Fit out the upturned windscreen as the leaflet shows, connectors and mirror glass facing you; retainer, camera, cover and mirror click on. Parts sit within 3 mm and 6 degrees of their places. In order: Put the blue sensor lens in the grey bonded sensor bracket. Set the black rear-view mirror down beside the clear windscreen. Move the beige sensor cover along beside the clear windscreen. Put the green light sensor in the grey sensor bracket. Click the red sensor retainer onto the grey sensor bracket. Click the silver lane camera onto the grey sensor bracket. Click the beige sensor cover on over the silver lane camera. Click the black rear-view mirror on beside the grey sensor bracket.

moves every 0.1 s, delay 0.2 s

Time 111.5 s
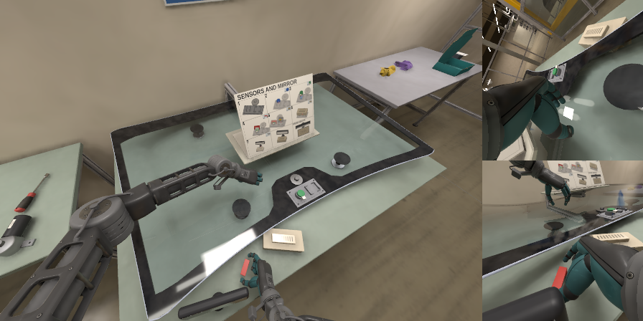C553 R507693260443579521535499594048t515504624i515590625m506543574r490540566e611634209 L511670346511591541403500526051t515486624i521421625m504420626r487420622e417603278

hold
hold
Rt500506500i500494500
Rt500512500i500488500
Ri500488500
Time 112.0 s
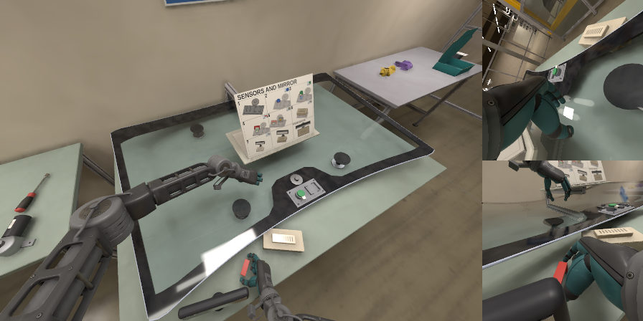C553 R507696260443579521535500594046t515505624i515589625m506543574r490540566e611635208 L511670346511591541403500526051t515486624i521421625m504420626r487420622e417603279

Rt500501500i500498500
Rt500504500i501495500m500500499r500500499
Rt500509499i501491499m500500497r500500497
Rt501511499i501490499
Rt501513499i501488499m500500497r500500497
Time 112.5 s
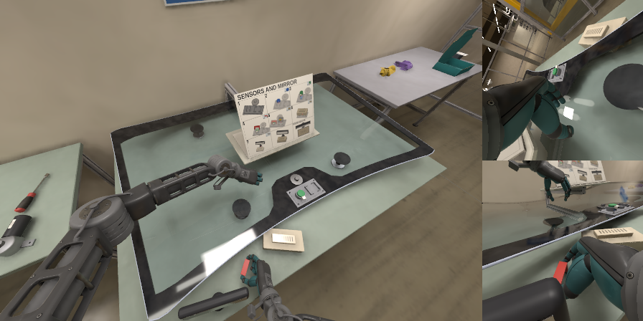C553 R507696260443580521535500594034t515512625i515580625m506543573r490540565e611635208 L511670346511591541403500526051t515486624i521421625m504420626r487420622e417603279

Rm500500497r500500497
Rm500500497
Rm500500497r500500497
R500498500
R500486500m500500497r500501497
R500473500
R500466500m500500497r500501498e507493505
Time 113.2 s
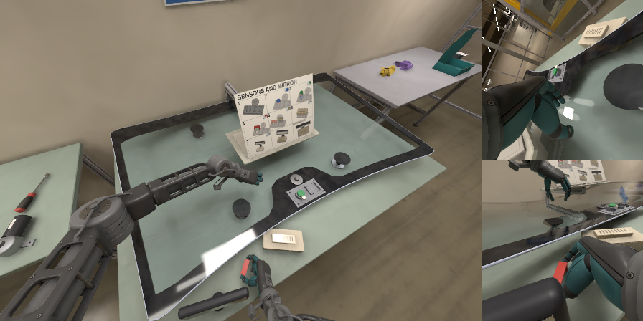C553 R507695260443580521535500594033t515513625i515579626m506543567r490540559e611634208 L511670346511591541403500526051t515486624i521421625m504420626r487420622e417603279

R502467502500501500500e507492506
R511472512500504500500
R522477523500507500500m500501499r500501499
R530484532500509499500
R534489537500510500500
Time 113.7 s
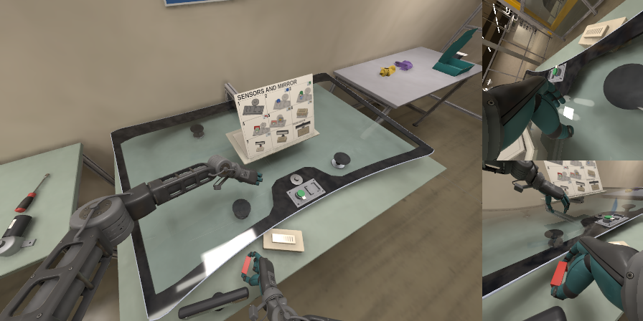C553 R510679264444579524538500592033t515513625i515579626m506543564r490542556e616630210 L511671346511591541403500526051t515486624i521421625m504420626r487420622e417603278

R535492539500511500500e513484508
R536493539500512500500e511485509
R536493540500512500500e509487508
R536494539500511500500e508488506
R536495539500511500500e506490506
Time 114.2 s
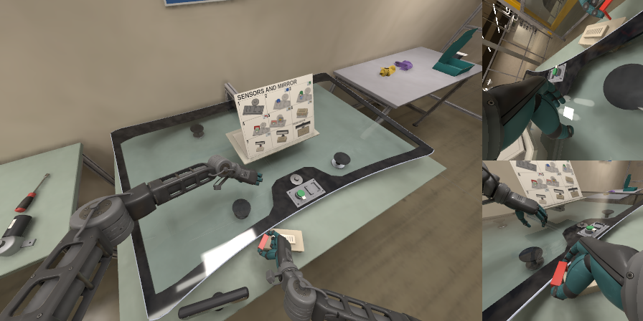C553 R528674284450580534556500583034t515513625i515579626m506544563r490542556e622622214 L511671346511591541403500526051t515486624i521421625m504420626r487420622e417603278

R536495540500512500500e504492507
R536495539500512500500e503492509
R536496539500512499500
R536497539500512499500
R535497539500511500500
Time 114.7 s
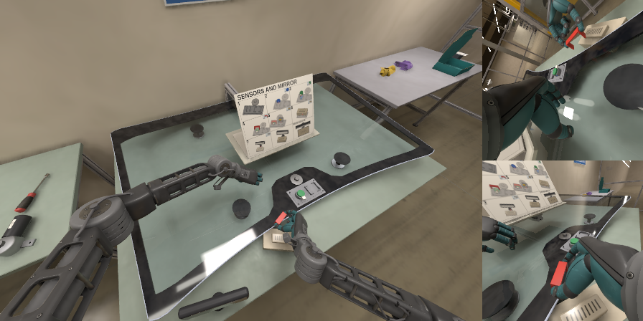C553 R548671305458580543572500570034t515513625i515579626m506544563r490542556e624617218 L511670346511591541403500526051t515486624i521421625m504420626r487420622e417603278

R534497539501511500500
R534498537501511500500e496498513
R531500535500510500500
R529501532500509500500
R521507524500507500500
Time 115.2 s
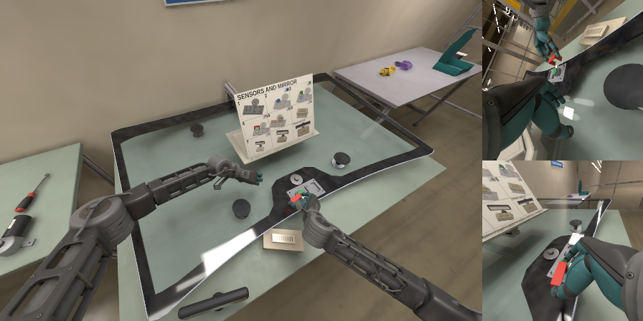C553 R567670326468579552585500553034t515513625i515579626m506544563r490542556e622616224 L511670346511591541403500526051t515486624i521421625m504420626r487420622e417603279

R513512514500505499500
R506509506
Rt502512498i500488498m500501499r500501500
hold
hold
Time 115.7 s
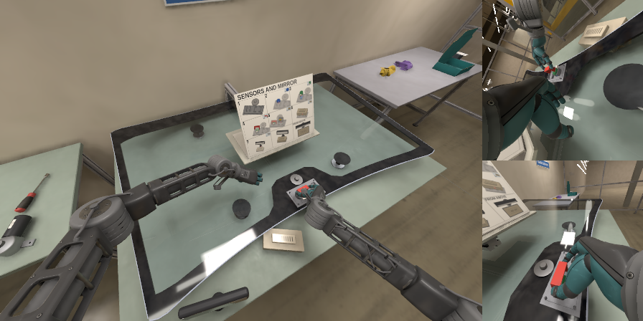C553 R575673335473580554589499545034t515513625i515579626m506544563r490543556e620618227 L511670346511591541403500526051t515486624i521421625m504420626r487420622e417603278

hold
hold
hold
R500504499501499500500
R500508499501499499500
R501510498501499499500t500512499
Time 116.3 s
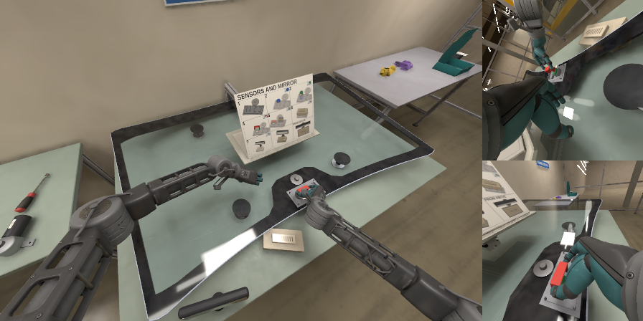C553 R575674335473579554589499546034t517513624i514579625m506545562r490543556e620619226 L511670346511591541403500526051t515486624i521421625m504420626r487420622e417603278

R500509499501499499500
R501506500
hold
R499501500t499513499
R498502499
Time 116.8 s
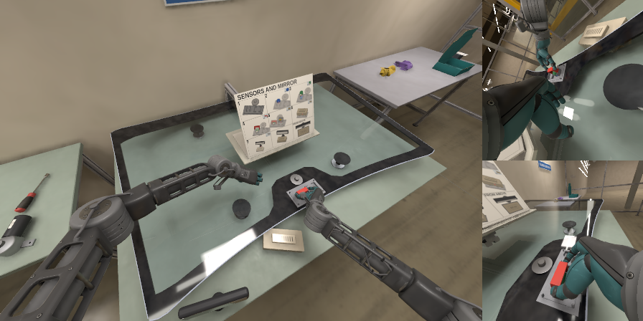C553 R575678334473579555588497547034t516513624i514579625m506545562r490543556e619620226 L511670346511591541403500526051t515486624i521421625m504420626r487420622e417603278

R499505499
R500507500
R501509500e498501502
R501510500e498501502
R500506500e499501501
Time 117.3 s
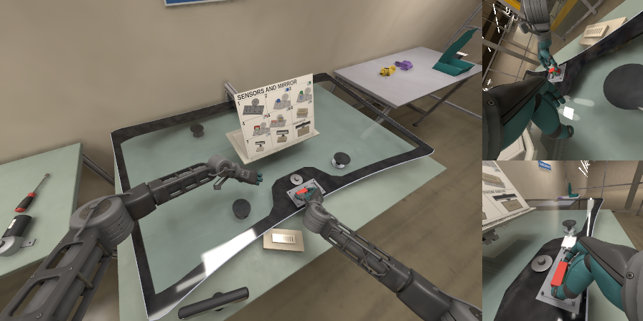C553 R575681334473579555588497547034t515513624i514579625m506545562r490543556e618621226 L511670346511591541403500526051t515486624i521421625m504420626r487420622e417603278

hold
R500501500
hold
hold
Rt500515498i502485498m500500501
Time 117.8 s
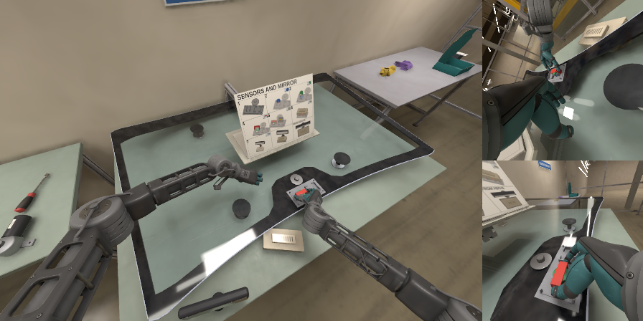C553 R575682334473579555588497547034t515514624i514579625m506545563r490543556e618621226 L511670346511591541403500526051t515486624i521421625m504420626r487420622e417603278

Rt500524495i503476495r500499501
Rt501529494i504471494
Rt501529494i504470493
R500504500t501528494i503471493r500501499
R500507500t501527495i503473494
R500510500t501526495i503475495
R500513500t500524495i503476495m500500499
R500512500t498524496i501477496
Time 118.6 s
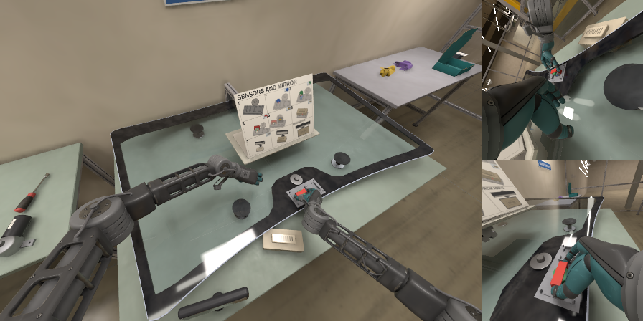C553 R575683334473579555588497547033t516514624i516578625m506545563r490543556e618621226 L511670346511591541403500526051t515486624i521421625m504420626r487420622e417603278

R499511500t499524496
Rt500527495i502476495
Rt500528495i502475495
Ri502476495
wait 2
R498507500
R498503500
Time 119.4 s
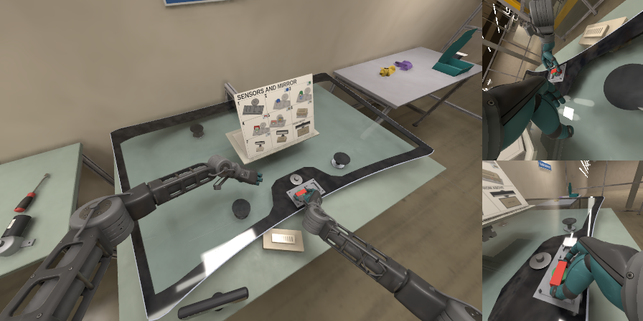C553 R575683334473579556588497547034t518513624i516577625m506545562r490544555e618621226 L511670346511591541403500526051t515486624i521421625m504420626r487420622e417603278

R498499500
R498496500
Rt501525496
Rt501523496i502477495
Rt502522497i503478496
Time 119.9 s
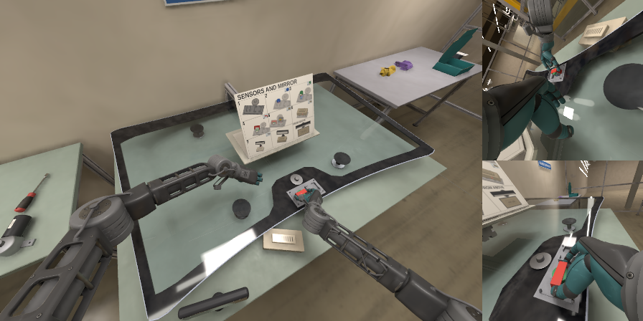C553 R575682334474579555588497547033t516514624i515579625m506545562r490544555e618621226 L511670346511591541403500526051t515486624i521421625m504420626r487420622e417603279

Rt502520497i503479496
R500498500t502518497i502481497
Rt502519497
Ri502480496
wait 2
Rt502516498i502483498
Rt501506500i501494500
Rt500499500i500501500
Rt500497500i500503500
Rt500495500i500504500
Rt500492500i500508500m500499505r500498504
Rt500494500i500506500m500499506r500499505
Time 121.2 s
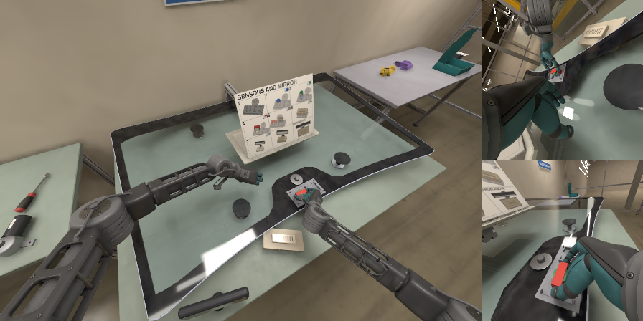C553 R575681334473579555588497547038t515511625i514583626m506545562r490544555e618621226 L511670346511591541403500526051t515486624i521421625m504420626r487420622e417603278

Rt500497500i501503500m500500506r500499505
R500499500m500500506r500499506
R500491500t500501500m500500505
R500480500m500499504r500499504
R500472500r500499502e509488501
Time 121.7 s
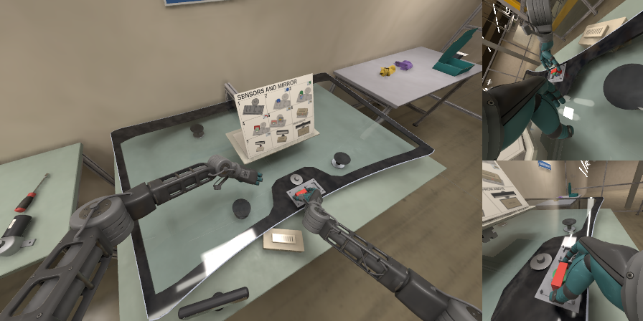C553 R575680334473579555588497547046t515505625i515588626m506544572r490541564e618621226 L511670346511591541403500526051t515486624i521421625m504420626r487420622e417603279

R500470500e509487502
R500480500m500500501
hold
R499500499
R500500500
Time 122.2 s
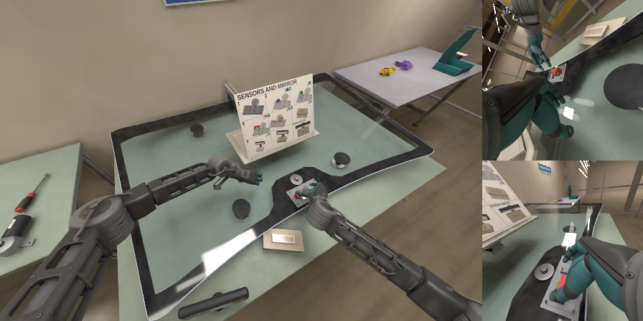C553 R575669334473579555588497547045t515506625i515588626m506544574r490540566e621616226 L511670346511591541403500526051t515486624i521421625m504420626r487420622e417603278

hold
Rt512507501i501508499m500500505r500500501
Rt541529495i503525494m499508528r500497513
Rt555553480i507539485m497548550r497521545
Rt541571461i509541477m498593533r493571549
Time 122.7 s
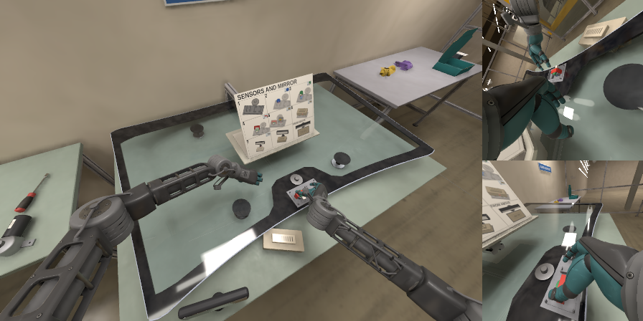C553 R575669334473579555588497547042t531514626i516598624m506543584r490539569e621616226 L511670346511591541403500526051t515486624i521421625m504420626r487420622e417603279

Rt501573453i508527482m499594501r493602517
Ri505513489m501558480
Rt483521487i502506494m501519486
Rt490505499m500509491r500509491
R500501499500499500500i500503496m500506494r500506494
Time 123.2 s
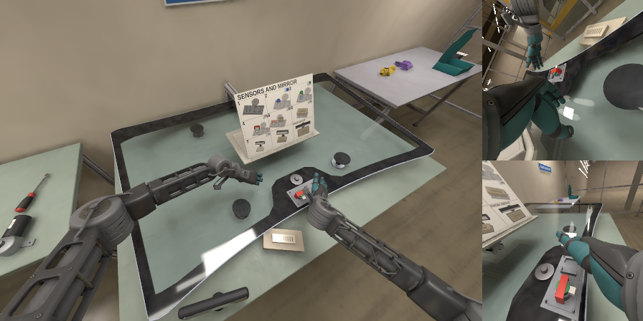C553 R575669334473579555588497547026t560602574i526640601m504647608r483639604e621616226 L511670346511591541403500526051t515486624i521421625m504420626r487420622e417603279

R504503495499494498500
R508506489498487495500
R511507486497484494500r500501498
R511508486496483494500r499501498
R510508487497483494500
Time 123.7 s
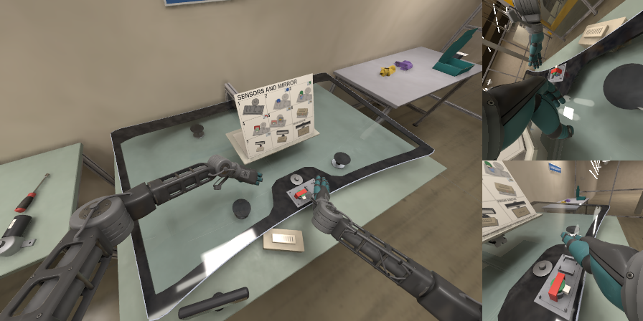C553 R578671330470582548580494560029t555604575i526643597m504653602r483645598e626612222 L511670346511591541403500526051t515486624i521421625m504420626r487420622e417603279

R510508487498483493500r500501498
R510509486498483493500
R510509486498483493500r500502497
R509510486498483493500
R509510486499483493500r499503497
